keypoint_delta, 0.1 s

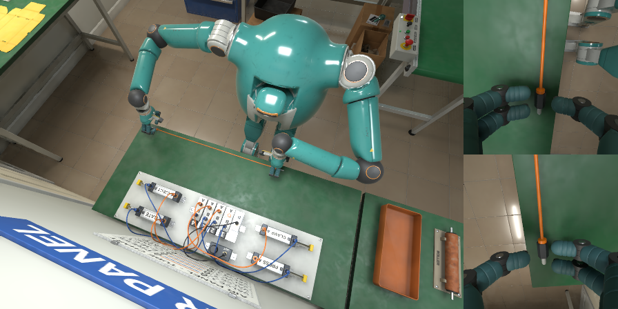R -436 932 561, -7 100 2, -37 -1 -93, 22, tips 0 -20 130, 12 19 130, -12 19 130. L 159 933 334, 6 100 -3, 35 1 94, 22, tips 0 20 130, 12 -19 131, -12 -19 131. Base. Camera 955, -5 92 39, 100 5 0

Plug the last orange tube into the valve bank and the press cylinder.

R502510496499501500501501499t500500500i500500500m500501500 L502509498498500496501500505t500501501i500500500m500500500 B500500500
